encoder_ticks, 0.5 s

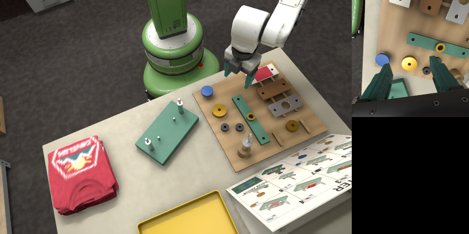R joints -68 77 106 111 -73 -80 11, 699 65 970, 0 0 -100, 84 54 0, 68. Torso joints 550. Base. Camera 1125 -199 1660, -46 4 -89, 28 95 -10
1277,2929,3250,3314,1222,1134,2171,68,550,0,0,2048

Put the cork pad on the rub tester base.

1173,2938,3323,3181,1205,1240,2597,68,550,0,0,2048
